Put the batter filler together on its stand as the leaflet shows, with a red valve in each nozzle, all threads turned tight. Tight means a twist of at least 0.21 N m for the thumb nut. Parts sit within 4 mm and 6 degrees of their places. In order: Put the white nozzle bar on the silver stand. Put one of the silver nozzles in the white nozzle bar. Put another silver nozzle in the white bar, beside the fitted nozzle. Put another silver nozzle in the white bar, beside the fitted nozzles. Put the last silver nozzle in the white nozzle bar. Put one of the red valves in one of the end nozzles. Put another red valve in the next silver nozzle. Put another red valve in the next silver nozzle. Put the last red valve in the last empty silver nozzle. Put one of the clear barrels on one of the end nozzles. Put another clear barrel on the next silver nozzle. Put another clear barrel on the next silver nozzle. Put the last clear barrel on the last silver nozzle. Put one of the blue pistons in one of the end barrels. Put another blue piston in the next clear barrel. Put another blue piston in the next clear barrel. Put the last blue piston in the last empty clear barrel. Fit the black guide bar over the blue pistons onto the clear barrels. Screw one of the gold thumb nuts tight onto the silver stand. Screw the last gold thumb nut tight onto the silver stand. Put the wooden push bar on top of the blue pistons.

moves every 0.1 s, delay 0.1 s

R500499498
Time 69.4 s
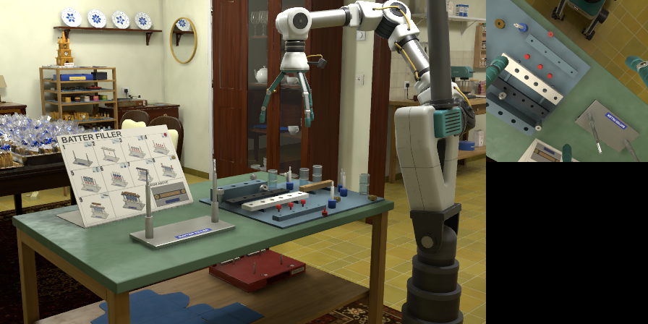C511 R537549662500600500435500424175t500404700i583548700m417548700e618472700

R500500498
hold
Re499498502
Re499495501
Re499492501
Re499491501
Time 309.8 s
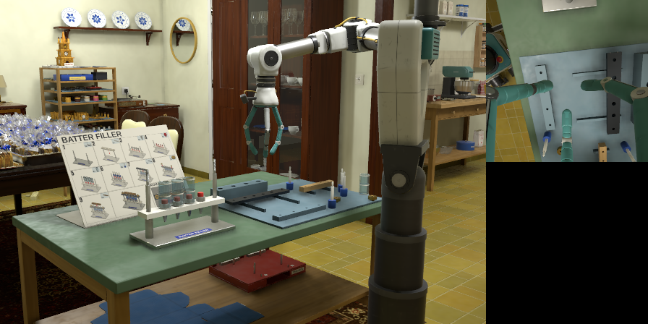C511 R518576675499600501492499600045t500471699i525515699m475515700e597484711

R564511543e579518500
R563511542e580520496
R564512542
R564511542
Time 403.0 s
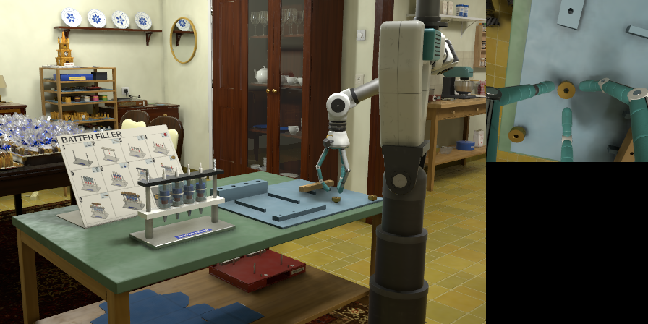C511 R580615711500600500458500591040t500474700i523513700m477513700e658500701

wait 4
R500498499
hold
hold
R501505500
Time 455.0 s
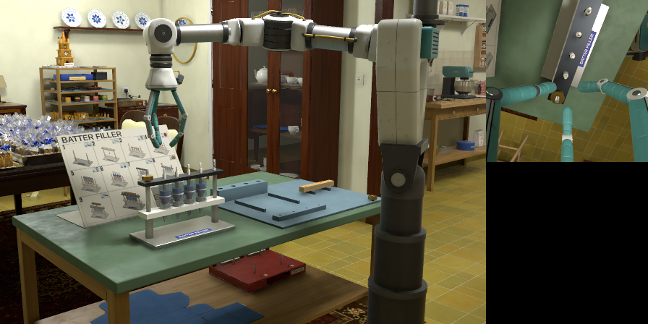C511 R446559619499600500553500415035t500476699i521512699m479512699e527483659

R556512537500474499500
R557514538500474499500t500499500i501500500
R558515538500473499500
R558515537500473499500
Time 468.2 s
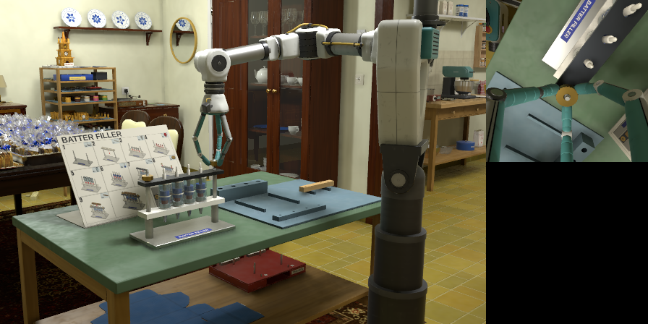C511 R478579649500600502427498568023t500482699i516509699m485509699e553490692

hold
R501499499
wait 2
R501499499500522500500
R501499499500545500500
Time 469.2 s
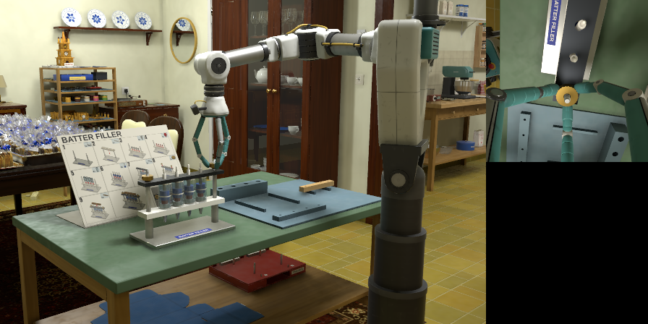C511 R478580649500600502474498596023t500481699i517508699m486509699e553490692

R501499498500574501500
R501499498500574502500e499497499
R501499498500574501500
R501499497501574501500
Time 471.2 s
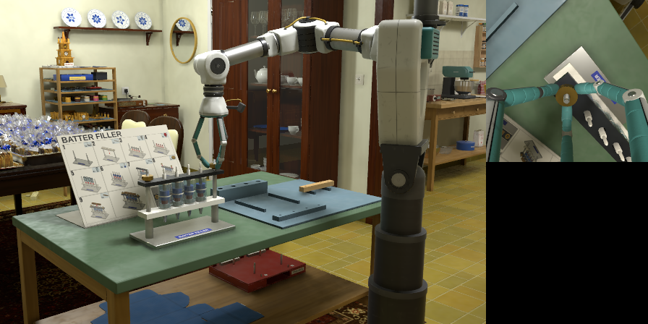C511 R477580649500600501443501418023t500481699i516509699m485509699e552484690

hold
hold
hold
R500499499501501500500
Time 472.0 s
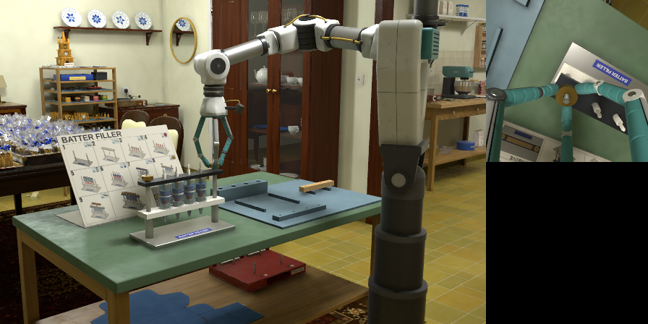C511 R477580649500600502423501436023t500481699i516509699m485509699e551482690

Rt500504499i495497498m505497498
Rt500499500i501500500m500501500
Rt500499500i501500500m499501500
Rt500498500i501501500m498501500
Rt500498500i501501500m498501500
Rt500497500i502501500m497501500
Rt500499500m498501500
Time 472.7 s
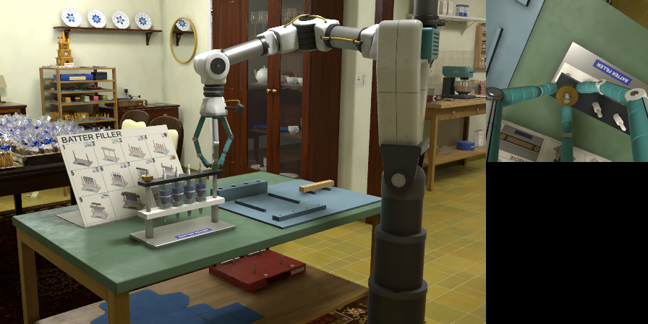C511 R477580649500600502423501436030t500478699i519511699m482510699e551482690

Rt500499500i501501500m498501500
Ri501501500m498501500
R501499498500499500500t500499500m498501500
R502499498499494500500
R502499498498486500500t500499500
R502498499498468500500
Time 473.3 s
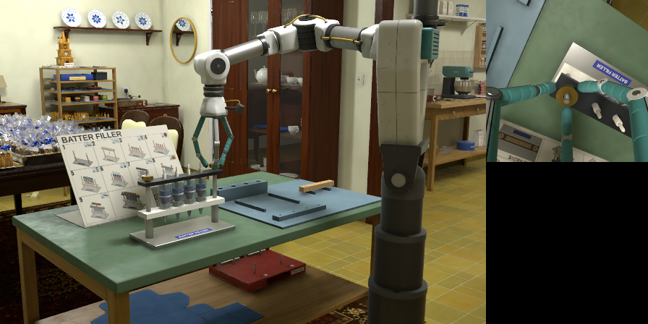C511 R477580649500600501425501434036t500476699i521512699m479512699e552482690

R501498499499450500500
R501498499499436500500
R500499498500430500500
R501499499500428500500
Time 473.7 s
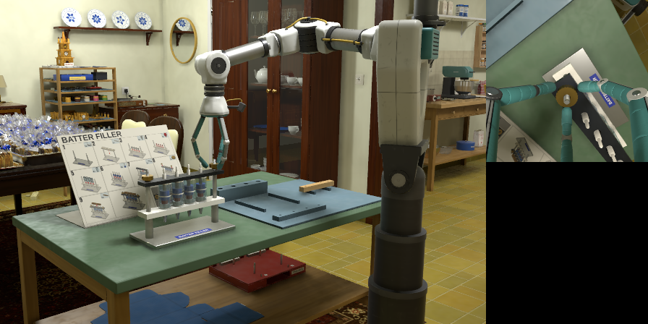C511 R478580649500600499468499405036t500475699i521512699m479512699e553484691

R500499498500427500500e499505500
R501499499501427500500
R500499498500427501500
R501499498500427501500
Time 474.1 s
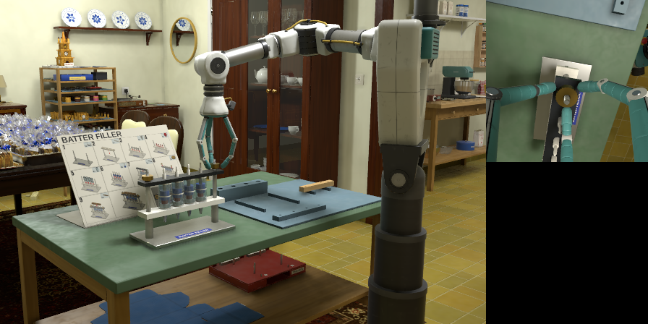C511 R478580649501600500545499411036t500475699i521512699m479512699e553486692

R501499498500427500500
R501499499501427500500
R500499499501427500500
R500498498500427500500e501504501
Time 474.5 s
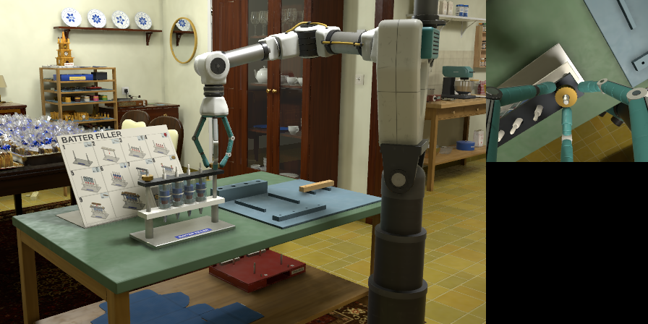C511 R478580649501600500595499469036t500475699i521512699m479512699e553488692

R500498498500427500500
R501499498500427500500
R500499499500427501500
R501499499500426501500e502504502
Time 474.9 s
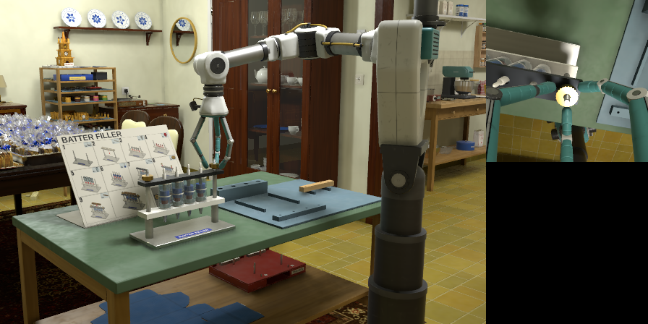C511 R478580649501600500589499546036t500475699i521512699m479512699e553489692

R501499499500426500500
R501499498500427500500
R501499498500427500500
R501499499500427500500e501503501
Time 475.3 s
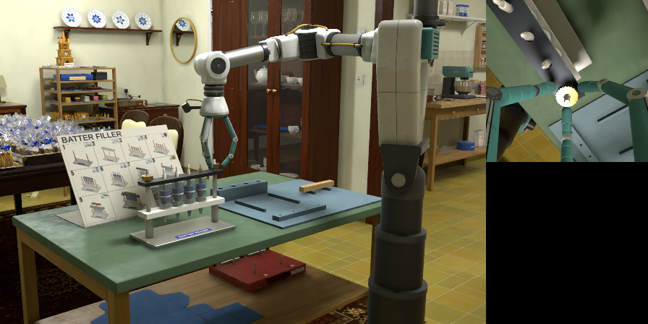C511 R478580649500600500528500596036t500475699i521512699m479512699e553490692

R501499499500427500500
R500498499500427500500
R500499498500427500500
R500499499500427500500
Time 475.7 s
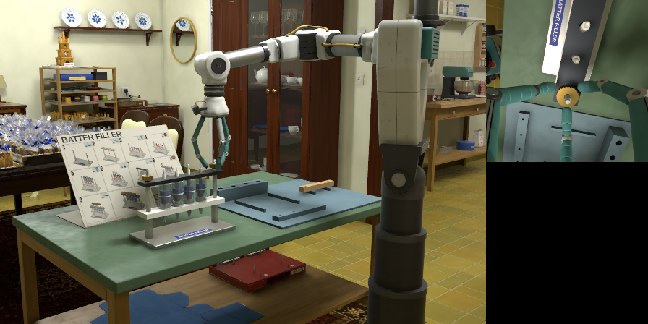C511 R478580649500600500452500588036t500475699i521512699m479512699e553491692

R501499499500427500500
R501499499500427500500e502502502
R501499498500430500500
R500499498500449501500
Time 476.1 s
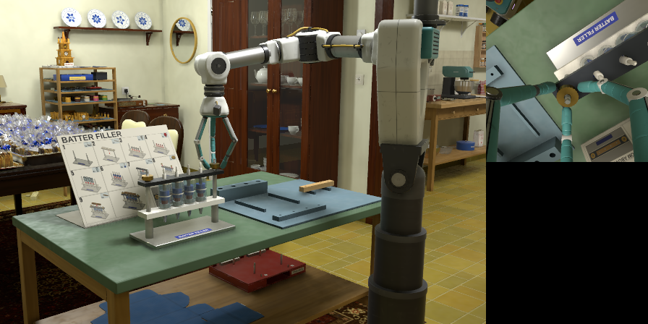C511 R478580649500600500404500527036t500475699i521512699m479512699e554492693

R500499498500470500500
hold
hold
hold
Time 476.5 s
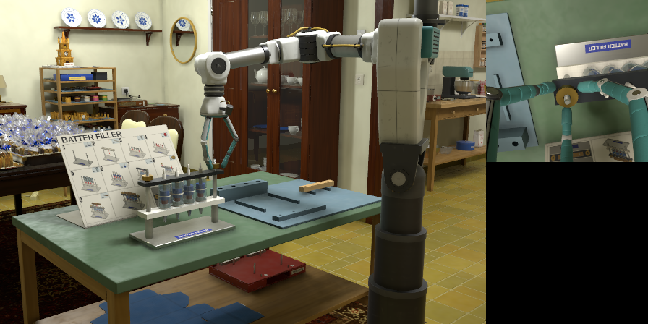C511 R478580649500600500400500492036t500475699i521512699m479512699e554492693

hold
Rt500502500i498499500m502499500
Rt500504500i496498500m504498500
hold
Rt500504500i496498500m504498500
Rt500504500i496498500m504498500
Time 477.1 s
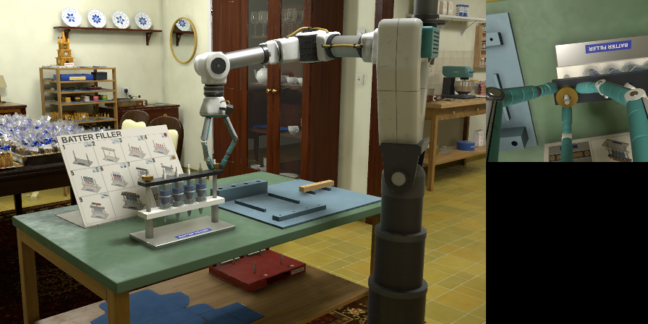C511 R478580649500600500400500492028t500479699i518510699m482510699e553492693

Rt500499500i500500501m499500500
Rt500505498i493496497m507496497
Rt500511496i485491494m515491494
R501499499500504500500t500516495i479488491m521488492
R501498499500523500500
R501498499500545500500
R501498498500562500500
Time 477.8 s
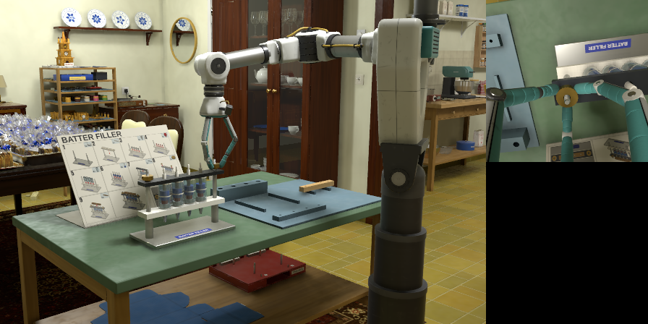C511 R478580649500600500400500497024t500482698i516509699m484510699e554493693

R501498498501570500500
R501498498501573500500i479490492m518488493
R501498498500575500500
R501498499500575500500
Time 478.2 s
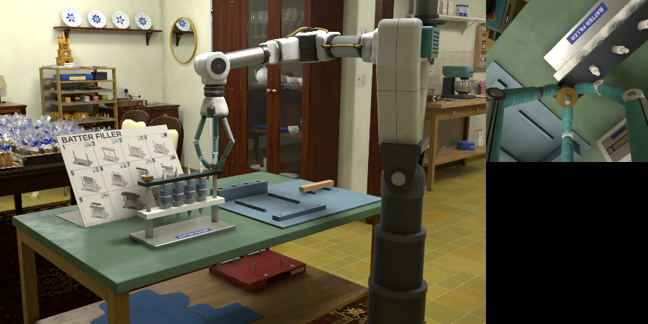C511 R478580649500600500422500562024t500482698i516509699m484510699e553492693

R501499499500575500500
R501499499500575500500
R501499499500575500500
R501498499500575500500
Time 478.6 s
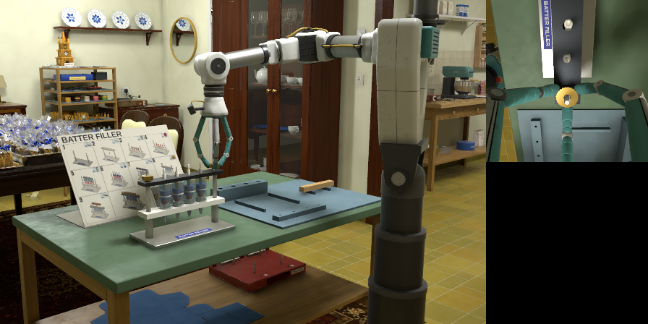C511 R478581649500600500492500600024t500482698i516509699m484510699e553493693

R501498499500575500500
R501498499501575500500
R501499498501575500500
R501499498500575500500
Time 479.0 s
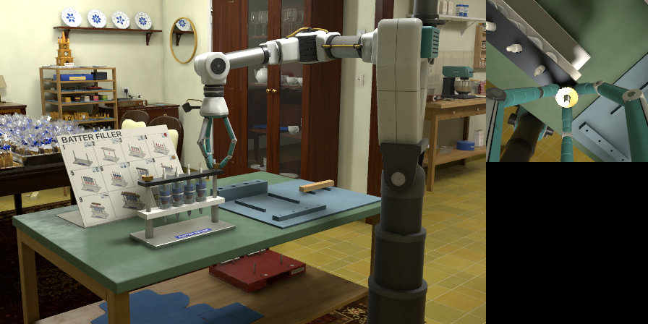C511 R478581649500600500567500574024t500482698i516509699m484509699e553493693

R501498498500576500500
R501498499500576500500
R501498498500575500500
R501499498500575500500
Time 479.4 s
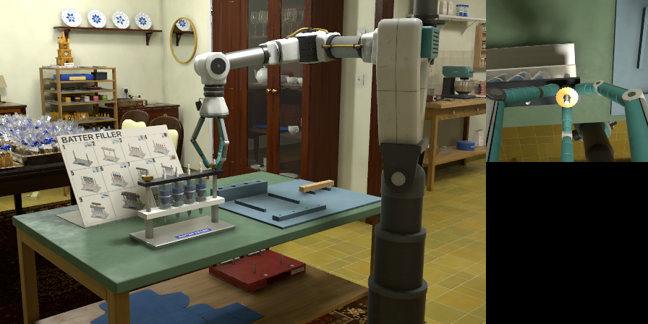C511 R478581649500600500600500502024t500482698i516509699m484509699e553493693

R501498498500575500500
R501498498500575500500
R501498498500575500500
R501499498500575500500
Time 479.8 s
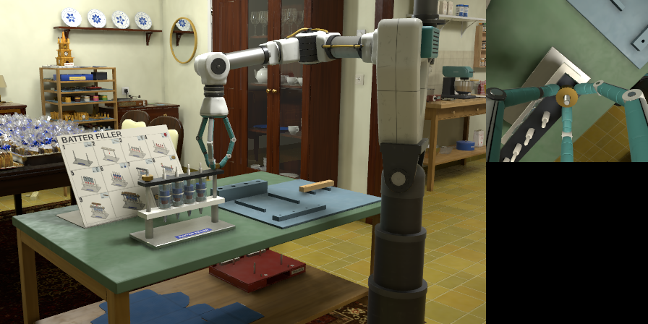C511 R478581649500600500570500429024t500482698i516509699m484509699e554493693

R501499498500575500500
R501499498500575500500
R501498499500575500500
R501498499499575500500
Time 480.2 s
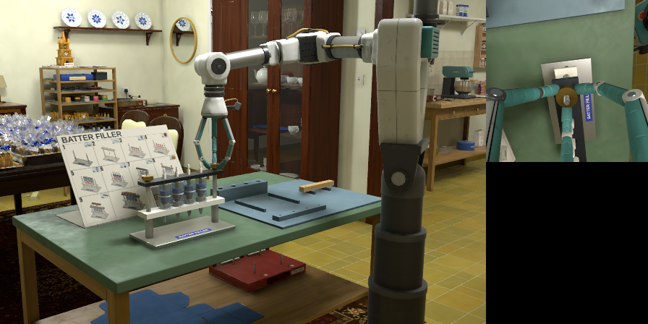C511 R478581649500600500496500400024t500482698i516509699m484509699e554493693

R501498499499572500500
R500498499500553500500m520488492
R500498498500531500500
hold
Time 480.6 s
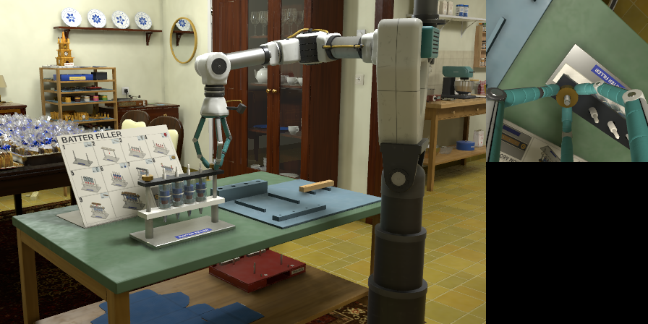C511 R478581649500600499428499430024t500482698i516509699m484510699e554494693

hold
hold
hold
Rt500511497i485492495m515491495
Rt500504499i495497499m505497499
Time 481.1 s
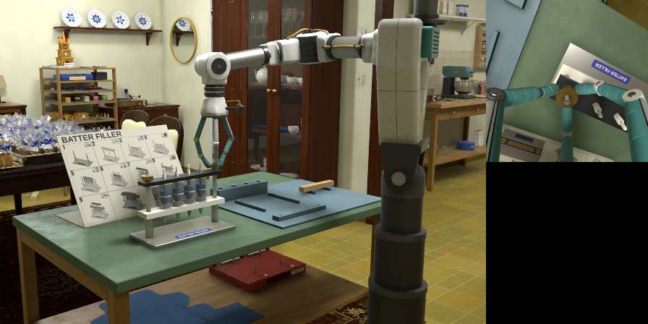C511 R478581649500600500421499439025t500481699i516509699m483510699e554494693

Rt500499500i501500500m499500500
Rt500499500i501501500m499501500
R501499499t500498500i501501500m499501500
Rt500498500i502501500m498501500
Rt500498500
Rt500499500i502501500m498501500
Rt500499500i502501500
Rt500498501i502501500m499501500
R500499498500499500500m499501500
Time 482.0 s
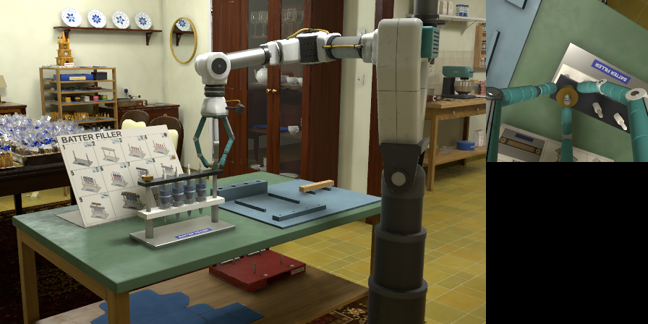C511 R478581649499600500421499439033t500477699i520512700m480512699e554494693

R500499498500494500500
R500499498500486500500
R501499499500468500500
R501499499501450500500
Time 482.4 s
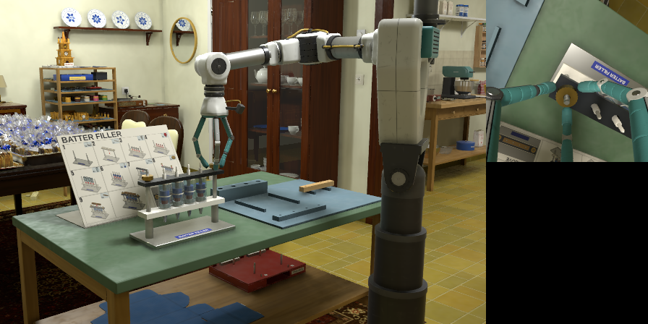C511 R478581649500600499427499432036t500475700i521512700m479512699e554494693

R501499499501437500500
R501498498500430500500
R500498498500428500500
R500499499500427500500
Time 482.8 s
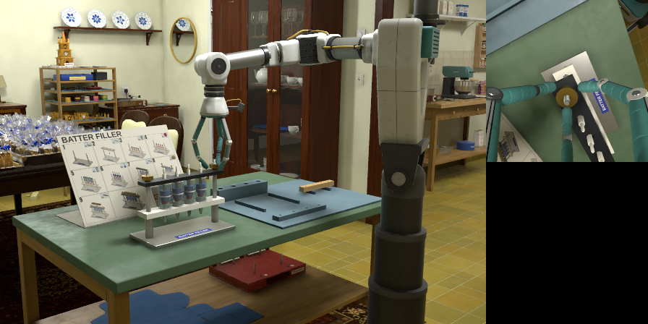C511 R478581649500600499484499401036t500475700i521512700m479512699e554495693

R500499499500427500500e500501500
R500499498500427500500
R501498498500427501500
R501498499500427501500
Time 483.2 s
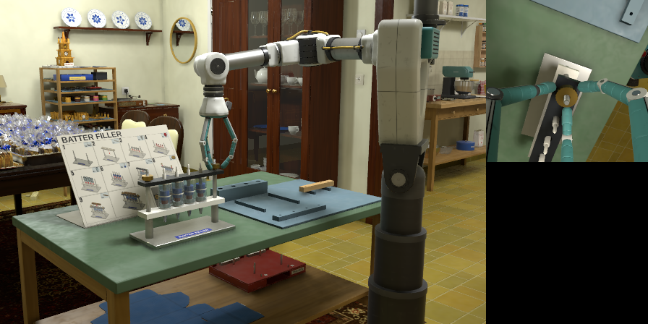C511 R478581649501600499559499419036t500475700i521512700m479512699e554495693

R501499499500427501500
R501499499501427500500e500501500
R500499498501427500500
R500499498500426500500
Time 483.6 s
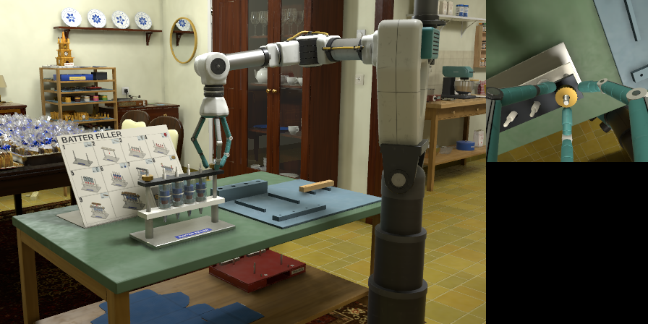C511 R478581649501600500599499485036t500475700i521512700m479512699e554496693

R501499498500426500500
R501499499500427500500e500499500
R501498499500427501500
R500498499500427501500
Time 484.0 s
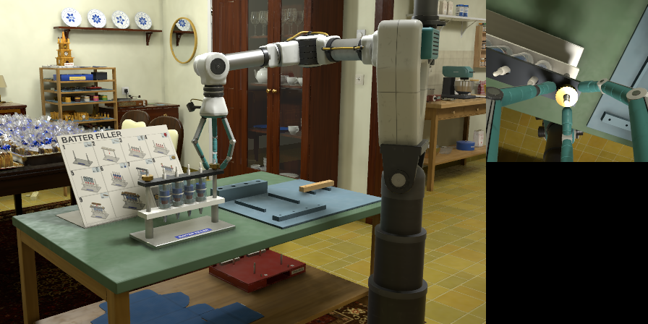C511 R478581649501600500580499561036t500475700i521512700m479512699e553496693

R501499498500427500500
R501499499500427500500
R501499498500427500500
R500499498500427500500
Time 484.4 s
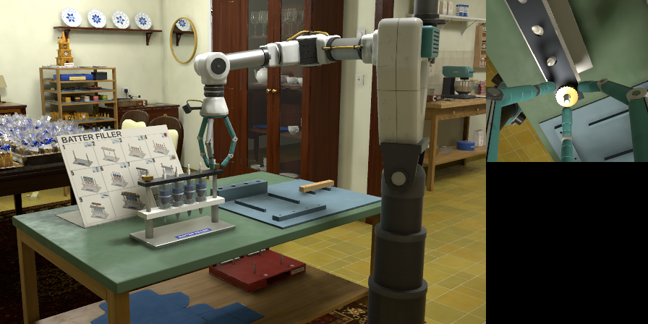C511 R478581649500600500513500599036t500475700i521512700m479512699e554495693

R501499499500427500500
R501499499500427500500e501499501
R501499499500427500500
R501499498500426500500
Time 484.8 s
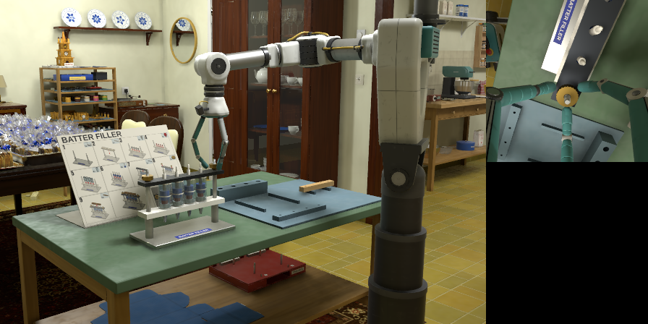C511 R478581649500600500438500579036t500475700i521512700m479512699e554496693

R500499498500426500500
R500498498500430501500
R500499499500449501500
hold
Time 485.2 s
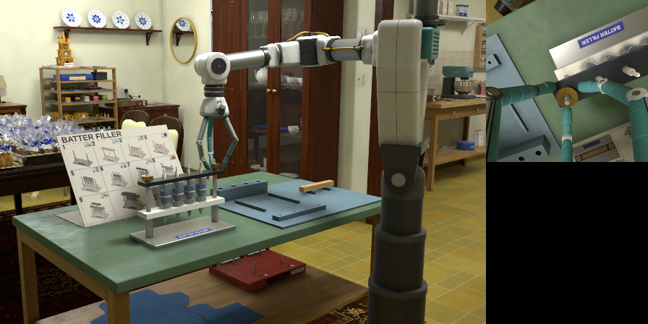C511 R478581649500600500401500512036t500475700i521512700m479512699e554496693

R501499499500488500500
hold
hold
hold
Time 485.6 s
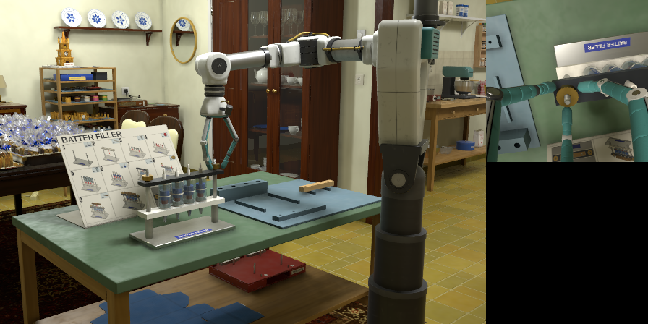C511 R478581649499600499400499495036t500475700i521512700m479512699e554496693

Rt500503500i497499500m502499500
Rt500506500i495498500m504498500
Ri495497500
Rt500506500i496497500m504498500
Rt500501500i500499500m504497500
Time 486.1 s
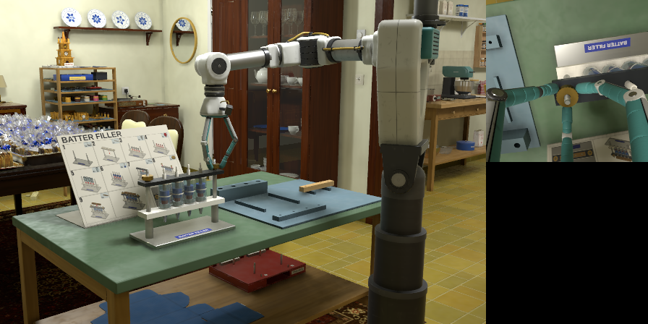C511 R478581649500600499400500495027t500481700i518510700m482511700e554496693

Rt500504499i495497499m504498499
Rt500510496i487493495m511493496
Rt500513495i483490493m514492494
R500499498501503500500i484491494
R500499498501522500500m514492495
R500499498500544500500
R500499499500562500500e500498500
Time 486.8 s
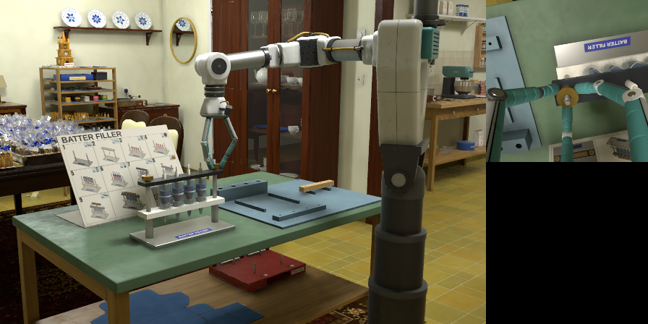C511 R478581649500600500400500500025t500482699i517509699m483510699e554496693

R500499499500571500500
R500498499500574500500t500511497i483494495m513491495
R500499499500575500500
R500499499500575500500
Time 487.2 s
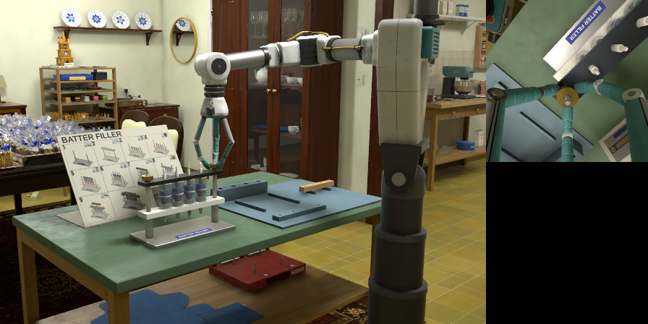C511 R478581649500600500424500565025t500482699i517508699m484510699e554496693

R501499499500575500500
R501499499500575500500
R501499499500575500500e500498500
R501499499500575500500
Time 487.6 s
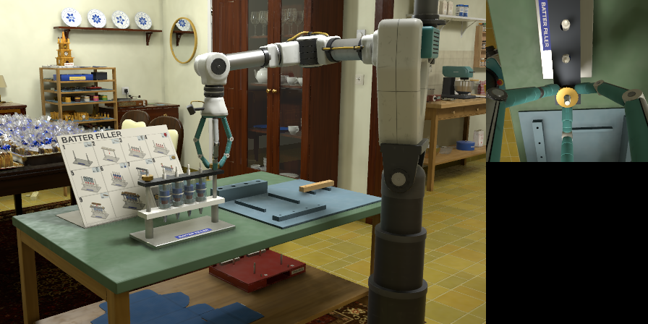C511 R478581649500600500495500600025t500482699i517509699m484510699e554496693

R501499499500575500500
R501499499500575500500t500513496i482492493m515490494
R501499499500576500500t500512496i484493494m513491495
R501499499500576499500
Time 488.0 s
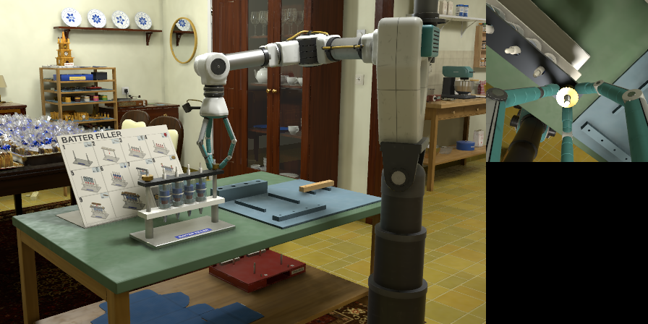C511 R477581649500600500569500572025t500482699i517509699m484510699e554495693

R501498499500575499500t500512497i484494495e500498500
R501498499500575500500
R501498499500575500500i483493494m514491494
R501499498500575500500i484493495m513491495
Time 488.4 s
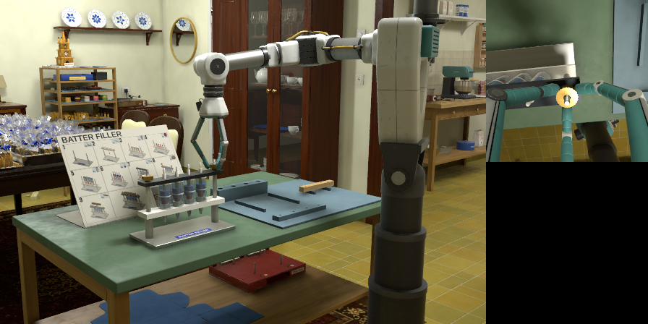C511 R477581649501600500600499499025t500482699i516510699m483509699e554495693

R501499498500575500500i485493495
R501499498500575500500t500513496i484493494m515491494
R501499498500575500500t500512497i485493495m514492495e500498500
R501499498500575500500t500513496i482492494m516490494
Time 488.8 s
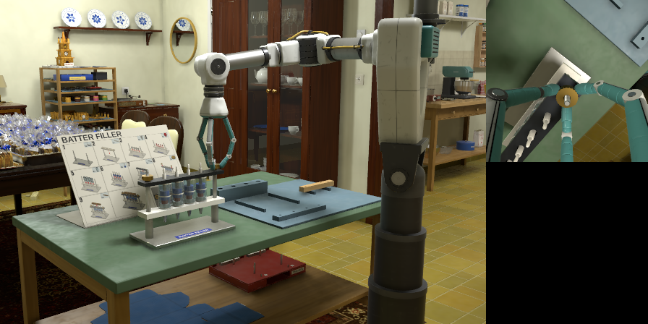C511 R478581649500600500568500426025t500482699i516510699m483509699e554495693

R501498498500575500500t500511497i485493495m514491495
R501499498500575500500t500512496i483492494m515491494
R501499498500575500500i484493495m514491495
R501499498500575500500t500513496i482492494m516490494
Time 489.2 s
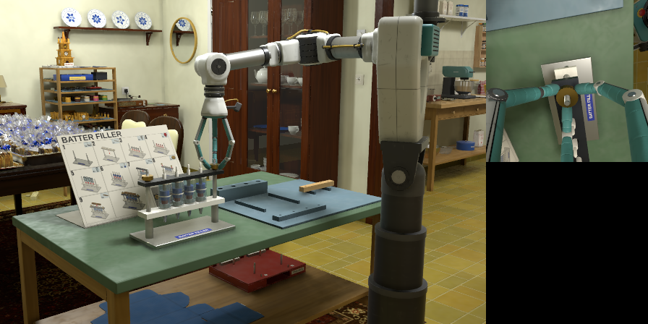C511 R478581649500600500493500400024t500482699i516510699m483510699e554494693

R500498498500572500500t500511497i484493495m514491495e500498500
R500498498500553500500t500513496i482491494m516490494
R500498498500531500500t500511497i484493495m514491495
hold
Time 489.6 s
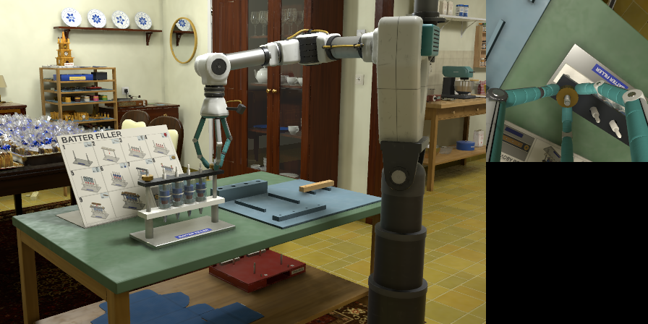C511 R478581649500600500426500433024t500482699i516510699m483510699e554494693

hold
hold
hold
Rt500508497i488494496m510493496
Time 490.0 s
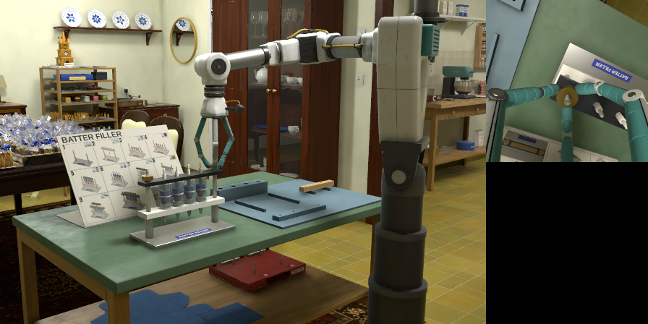C511 R478581649500600500419500441026t500481699i517510700m483510699e554494693

Rt500503499i496498499m503498499
Rt500499500i501500500m499500500
Rt500499500i501501500m499501500
Rt500499500i501502500m499501500
R501499499t500498500i502502500m498501500
Rt500496500i503502500m497502500
Rt500497500m498501500
Rt500498500i502501500
Rt500499500
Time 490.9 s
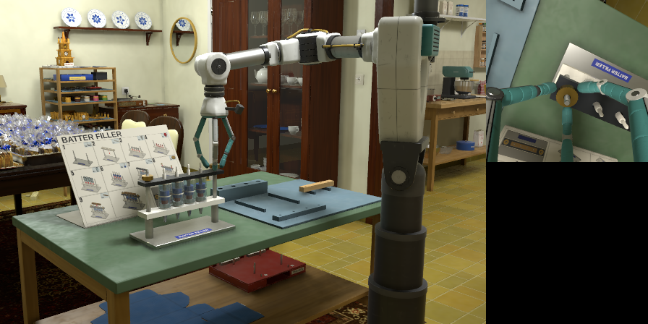C511 R478581649500600500419500441035t500476699i520512700m479512699e554494693

R500499499500499500500m499500500
R500499498500494500500
R500499498500486500500
R501499498500467500500
R501499499500449500500
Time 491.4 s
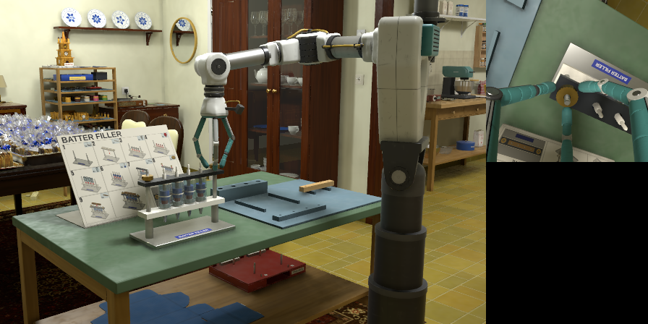C511 R478581649500600500422500437037t500475699i521513700m478512699e554494693

R501499499500435500500
R501499499500428500500
R500499498500425500500
R500499498500425500500
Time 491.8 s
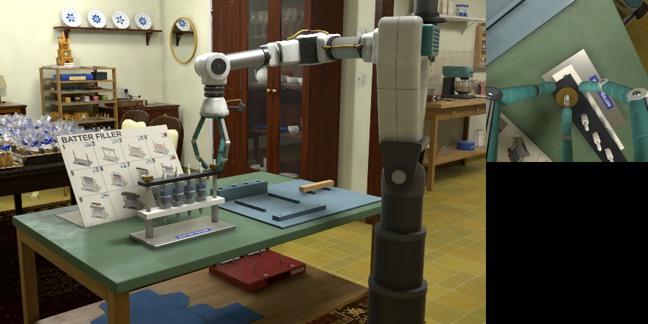C511 R478581649500600499472499404037t500475699i521513700m478512699e554495693

R500499498500425500500e500500500
R500499499500425501500
R501499499500424501500
R501498499500424501500
